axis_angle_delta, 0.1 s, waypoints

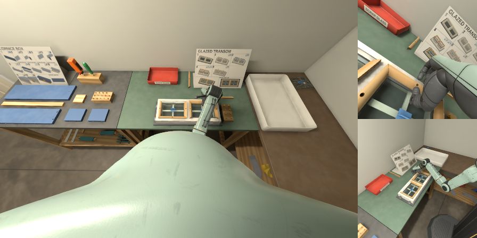R 654 -186 59, -5 0 -100, 100 -5 -5, 13, tips 22 33 129, 23 79 130, 8 53 89, -14 48 79. Base. Head 0 62. Camera 94 0 814, 47 0 -88, 0 -100 0

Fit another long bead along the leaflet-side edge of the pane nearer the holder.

position: 0.0 -0.1 -0.2; gripper: 1.2; thumb: 0.0 0.2 -0.1; index: 0.0 0.0 0.0; middle: 0.0 0.0 0.0; ring: 0.0 0.0 0.0
base: 0.0 0.0 0.0
head: -0.4 0.0
